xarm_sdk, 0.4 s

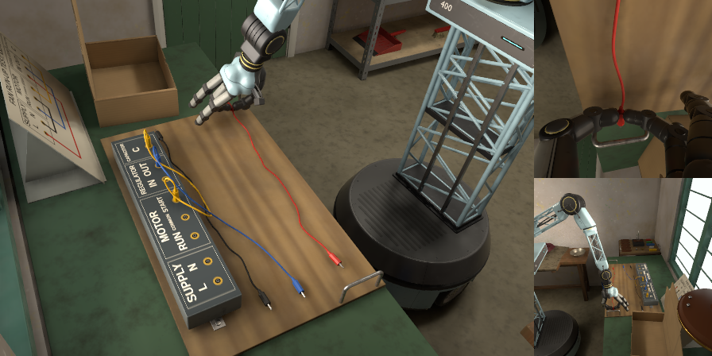R 685 -267 38, 15 -30 -94, 98 -9 18, 5, tips 0 -18 157, 30 100 174, 0 10 161, -30 97 176. Camera 1213 660 847, -42 -57 -71, -84 53 7
arm.set_servo_cartesian([685.0, -266.7, 38.3, 169.1, 16.3, 81.6])
arm.set_gripper_position(28)
arm.move_thumb(0.0, -18.0, 157.2)
arm.move_index(30.3, 99.5, 173.6)
arm.move_middle(0.0, 10.3, 160.6)
arm.move_ring(-30.3, 97.3, 175.7)

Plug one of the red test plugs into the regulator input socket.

arm.set_servo_cartesian([697.8, -255.7, 57.1, 144.7, 10.6, 67.8])
arm.set_gripper_position(0)
arm.move_thumb(0.0, -6.9, 151.4)
arm.move_index(30.3, 93.0, 177.0)
arm.move_middle(0.0, -7.2, 149.6)
arm.move_ring(-30.3, 95.3, 176.1)
